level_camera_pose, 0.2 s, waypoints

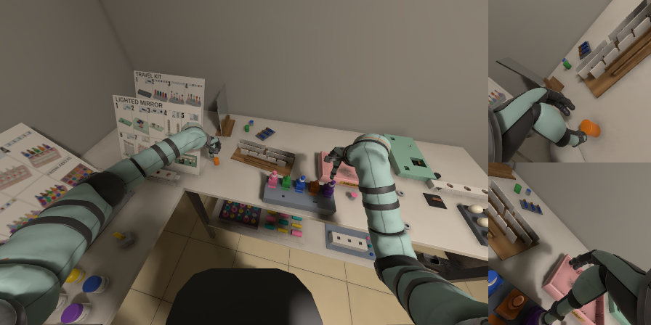R 322 466 379, 0 100 1, 28 -1 96, 81, tips 13 -10 103, 20 89 104, 5 90 105. L -134 542 519, -1 100 0, -29 0 -96, 40, tips 12 -13 105, 20 -66 105, 5 -65 105. Base. Head 0 45. Camera 616, 0 76 65, 100 0 0
R581616345500600501528499596081t500500500i500500500m500500500 L467636380499600500471500404040t500500500i500500500m500500500 B500500500 E500500

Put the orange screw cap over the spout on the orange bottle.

L467638379499600500471500404040
